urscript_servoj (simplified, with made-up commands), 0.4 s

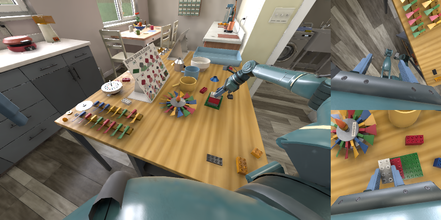R joints 83 71 -94 61 119 -62 -60, 533 -522 891, 38 32 -87, 65 -76 0, 30. L joints 141 57 -113 116 122 -98 61, 356 248 1121, 1 2 -100, 10 -100 -2, 73. Torso joints 366. Base. Head -20 44. Camera 106 -28 1298, 68 -25 -69, -34 -94 0
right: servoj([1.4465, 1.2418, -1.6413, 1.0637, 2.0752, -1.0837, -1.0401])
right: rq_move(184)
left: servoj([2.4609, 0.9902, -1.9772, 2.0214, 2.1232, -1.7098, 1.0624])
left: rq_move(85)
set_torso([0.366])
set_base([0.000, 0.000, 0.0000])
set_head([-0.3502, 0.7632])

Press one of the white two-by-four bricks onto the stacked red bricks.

right: servoj([1.4230, 1.2013, -1.6510, 1.0236, 2.0597, -1.0777, -1.0371])
right: rq_move(255)
left: servoj([2.4561, 0.9807, -1.9780, 2.0134, 2.1232, -1.7075, 1.0615])
set_head([-0.3481, 0.7632])
